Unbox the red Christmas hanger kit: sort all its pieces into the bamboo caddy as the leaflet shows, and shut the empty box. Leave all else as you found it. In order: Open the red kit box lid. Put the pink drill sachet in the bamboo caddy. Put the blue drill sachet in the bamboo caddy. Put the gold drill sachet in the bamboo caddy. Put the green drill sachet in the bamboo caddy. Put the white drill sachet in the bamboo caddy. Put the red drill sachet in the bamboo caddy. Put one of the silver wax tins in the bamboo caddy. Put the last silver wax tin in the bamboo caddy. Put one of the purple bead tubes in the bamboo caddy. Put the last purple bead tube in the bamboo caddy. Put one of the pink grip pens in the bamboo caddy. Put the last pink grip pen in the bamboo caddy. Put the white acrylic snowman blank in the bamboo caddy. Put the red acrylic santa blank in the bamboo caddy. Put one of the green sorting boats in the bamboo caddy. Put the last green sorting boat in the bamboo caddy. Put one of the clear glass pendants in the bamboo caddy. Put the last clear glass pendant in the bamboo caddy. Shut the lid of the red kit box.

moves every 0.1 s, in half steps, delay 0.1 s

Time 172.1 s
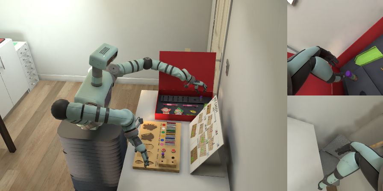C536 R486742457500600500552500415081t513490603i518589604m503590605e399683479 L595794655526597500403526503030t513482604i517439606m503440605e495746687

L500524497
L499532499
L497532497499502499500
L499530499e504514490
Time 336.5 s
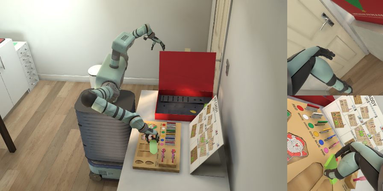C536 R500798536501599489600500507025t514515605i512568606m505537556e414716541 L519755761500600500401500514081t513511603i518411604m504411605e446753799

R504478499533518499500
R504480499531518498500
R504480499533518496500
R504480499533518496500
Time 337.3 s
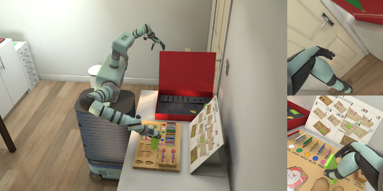C536 R504790537510591539597499476025t514515605i512568606m505537556e411722540 L519755761500600500401500514081t513511603i518411604m504411605e446753799

R503498500530518491500e486534491
R503498500530518491500e487534493
R503502500528518489500
R503506500529518486500
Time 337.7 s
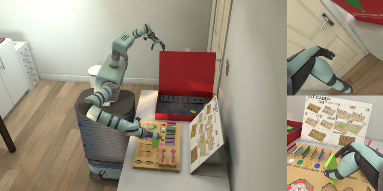C536 R505789537523579557593500463025t513515604i512568606m505537556e407729538 L519755761500600500401500514081t513511603i518411604m504411605e446753799

R500508500527518485500
R500508500526518486500
R497508494519512490500
R490508487511508495500
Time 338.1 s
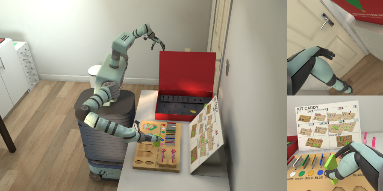C536 R507791538539562568587499450025t513515604i512568606m505537556e403740538 L519755761500600500401500514081t513511603i518411604m504411605e446753799

R486504483e487526504
R483502477499500501500e490516504
R483504474494500503500
R485506476493500504500
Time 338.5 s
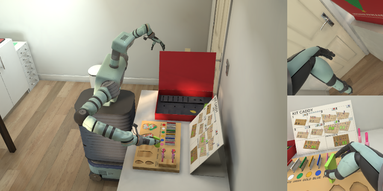C536 R504792534543558569585500447025t513515604i512568606m505537556e400746538 L519755761500600500401500514081t513511603i518411604m504411605e446753799

R483508477493500504500
R485510479491500506500
R486512480490500507500
R488512481487500507500
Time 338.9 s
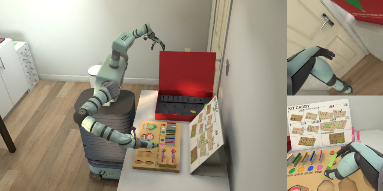C536 R501795528541563566585500447025t513515604i512568606m505537556e399746539 L519755761500600500401500514081t513511603i518411604m504411605e446753799

R486514483486500508500
R488518484486500508500
R490520487484500510500
R492520491481500512500
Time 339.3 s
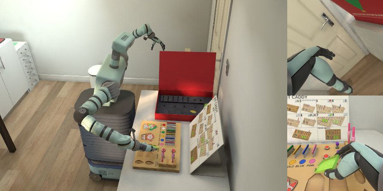C536 R498799524537572559585500447025t513515604i512568606m505537556e400744539 L519755761500600500401500514081t513511603i518411604m504411605e446753799

R494522494480500511500
R496522496479500512500
R497522497479500512500
R499520499481502512500
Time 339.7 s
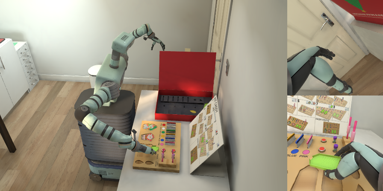C536 R497805522529583547585500448025t513515604i512568606m505537556e403738538 L519755761500600500401500514081t513511603i518411604m504411605e446753799

R499512501489500508500
hold
hold
hold
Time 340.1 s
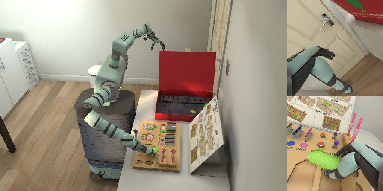C536 R497808521525589539585499447026t513515604i512568606m505537556e406734537 L519755762500600500401500514081t513511603i518411604m504411605e446753799

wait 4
Rt501506500
hold
hold
R499498499500500500500
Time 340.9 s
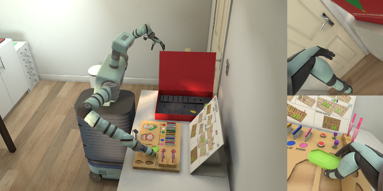C536 R497808521525589539585499447025t513515605i512568605m505537556e406734537 L519755762500600500401500514081t513511603i518411604m504411605e446753799

hold
hold
hold
R497498500500500500500
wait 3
Rt501505499i501496499
R499498501t500502500i500498500
R499500501501500501500t500499500i500501500
R499500501
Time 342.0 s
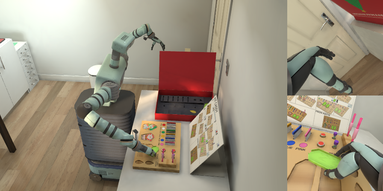C536 R497808521525589539585499447026t513515605i513569605m505537556e406734537 L519755761500600500401500514081t513511603i518411604m504411605e446753799

Rt500498500i500502500
Rt500498500i500503500
Rt500495500i500505500
Rt500492500i500509500m500500503
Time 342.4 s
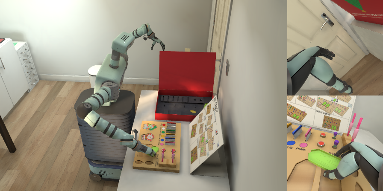C536 R497808521525589539585500447029t513512605i513570605m505537556e406734537 L519755762500600500401500514081t513511603i518411604m504411605e446753799

Ri500510500m500500504
Rm500500505
Ri499505499
Rm500500502
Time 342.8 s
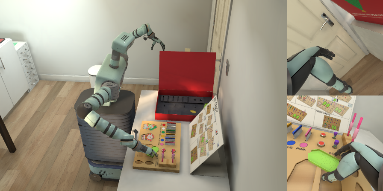C536 R497808521525589539585500447040t513505605i513579606m505537560e406734537 L519755761500600500401500514081t513511603i518411604m504411605e446753799

Ri499501499
hold
R499496501i499499500
R499484501i500498501
R497472500499500501500i500496501
R497468500490500507500i501495501
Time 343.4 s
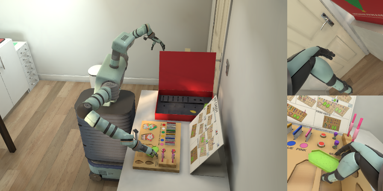C536 R497808521524589539585500447042t513504605i512580605m505537562e406733537 L519755761500600500401500514081t513511603i518411604m504411605e446753799

R500468503479502512500i500496500
R503470506473500515500i500497500
R501474507473498518500
R501476507473500518500
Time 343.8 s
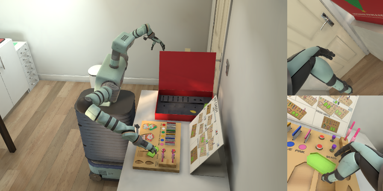C536 R497801521517595526585500447039t513504605i513575606m505537562e408724540 L519755761500600500401500514081t513511603i518411604m504411605e446753799

R501478504473500515500
R500478503474500514500
R500480503477500514500
R500486500486502508500
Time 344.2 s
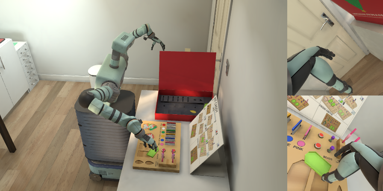C536 R497797522504600506585500448038t513504605i512574606m505537562e411718542 L519755761500600500401500514081t513511603i518411604m504411605e446753799

hold
hold
R499498501
hold
hold
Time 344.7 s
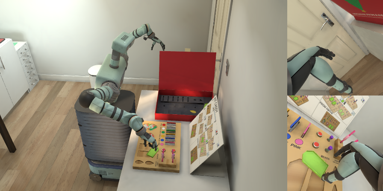C536 R497795522500600500585500447038t513504605i512574606m505537562e411717542 L519755761500600500401500514081t513511603i518411604m504411605e446753799

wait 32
B500506500
B499520500
B498534500
B498541499
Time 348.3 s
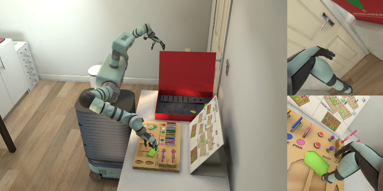C536 R497797524500600501585500447038t513504605i512574606m505537562e412718545 L519754763500600501401500514081t513511603i518411604m504411605e446753803

B498540499
B498529500
B499512500
hold
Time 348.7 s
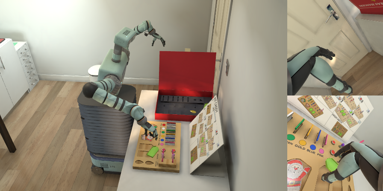C536 R499794542500600499585499447038t513504605i512574606m505537562e413718562 L521756782500600499401500514081t513511603i518411604m504411605e448753819

hold
hold
hold
hold
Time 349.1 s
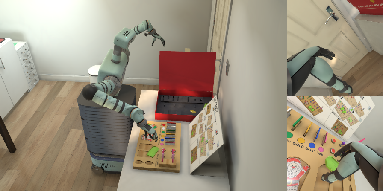C536 R498796540500600501585500447038t513504605i512574606m505537562e413718562 L521755780500600501401500514081t513511603i518411604m504411605e448753819

hold
hold
hold
hold
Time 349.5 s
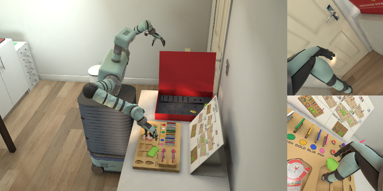C536 R498795542500600500585500447038t513504605i512574606m505537562e413718562 L521756782500600500401500514081t513511603i518411604m504411605e448753819

hold
Rt500499500i501502500m500500503
Rt500495500i502507500m499503517
Rt500489499i504512499m498521536
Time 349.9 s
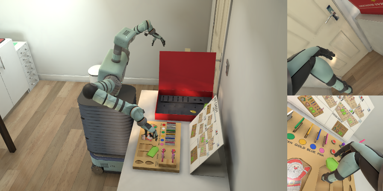C536 R498795542500600500585500447039t513504605i513574606m505537563e413718562 L521755782500600500401500514081t513511603i518411604m504411605e448753819

Rt500487499i504512499m498542538
Rt500490498i503508499m499548524
Rm500529508
Rm500517500
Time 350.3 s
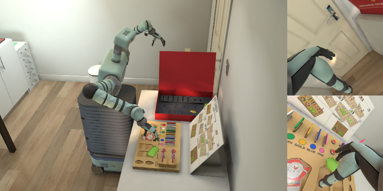C536 R498795542500600500585500447076t513492604i517588604m503573605e413718562 L521755781500600500401500514081t513511603i518411604m504411605e448753819

hold
hold
hold
hold
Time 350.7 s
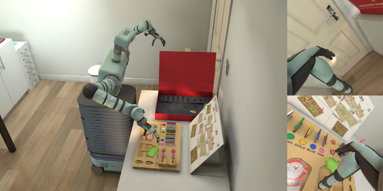C536 R498795542500600500585500447081t513490603i517589604m503590605e413718562 L521755781500600500401500514081t513511603i518411604m504411605e448753819

hold
R500498483t500509502i500496501m500496500
R502500465t500510502i500491501m500490500
R504502452500502500500t500509501i500488501m500488500
R504502443t500505500m500489500
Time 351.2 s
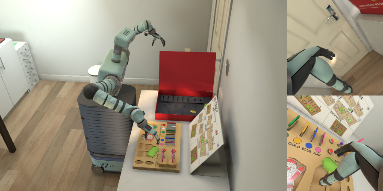C536 R499796537500600500584500447072t513497605i517581606m503583605e414718561 L521755782500600500401500514081t513511603i518411604m504411605e448753819

R504502449t499504500i500498499m500495500
R502500462t499505500i500498499m500497500
R502496482t500505500i500499500
R500496494t500501500i500498500
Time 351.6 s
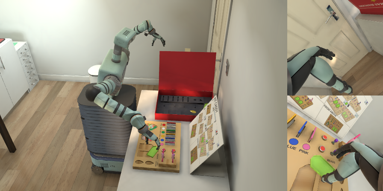C536 R500797527500600500584500446061t512502605i517576605m503576605e417720559 L521755781500600500401500514081t513511603i518411604m504411605e448753819

Rt500502500i500497500m500499500
Rt500500499i500499500
Rt500501500
Rt500499500
R499496501
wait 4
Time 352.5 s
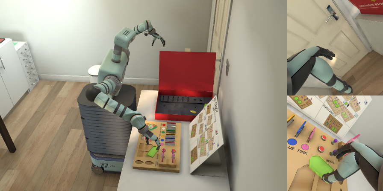C536 R500796527500600500584500446057t513504604i517574605m503574605e417720559 L521755781500600500401500514081t513511603i518411604m504411605e448753819

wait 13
R499510501
R499526501
R497534500500502500500
R497536500
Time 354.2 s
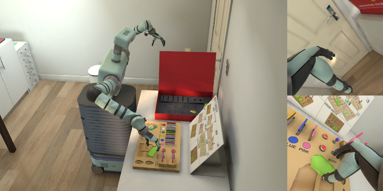C536 R500801527500600500584500446057t513504604i517574605m503574605e418721558 L521755781500600500401500514081t513511603i518411604m504411605e448753819

R499534501
R499528501
R497514500
hold
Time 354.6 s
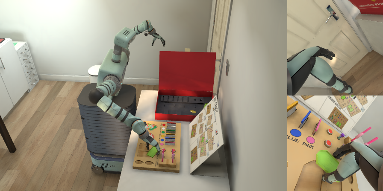C536 R500808527500600500584500445057t513504604i517574605m503574605e421723557 L521755781500600500401500514081t513511603i518411604m504411605e448753819

hold
Rt500503500i500498500m500497500
Rt500505500i500495500m500495500
Rt500505500
Rt500505500i500495500m500495500
Rt500505500i500495500m500495500
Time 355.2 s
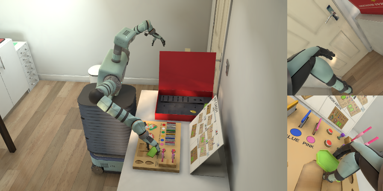C536 R500808527500600500584500445051t513507604i517571605m503572605e421723557 L521755781500600500401500514081t513511603i518411604m504411605e448753819

Rt500504500i500495500m500495500
Rt500504500i500495500m500495500
Rt500499500i501500500m500498500
Rt500504500i500498500
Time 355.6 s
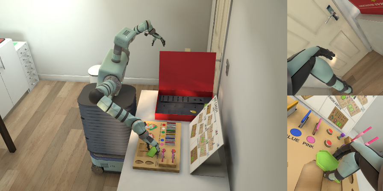C536 R500808527500600500584500445043t513511605i517566606m503566605e421723557 L521755781500600500401500514081t513511603i518411604m504411605e448753819

Rt500508499i500496499
hold
Rt500508499i500495499m500498499
Rm500497500
Ri500495500
Rm500497500
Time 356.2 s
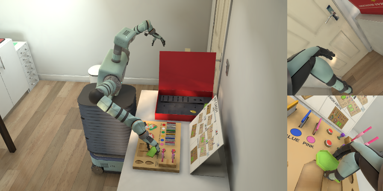C536 R500808527500600500584500445041t513512604i518566605m503566605e421723557 L521755781500600500401500514081t513511603i518411604m504411605e448753819

hold
hold
R499490501
R499480501
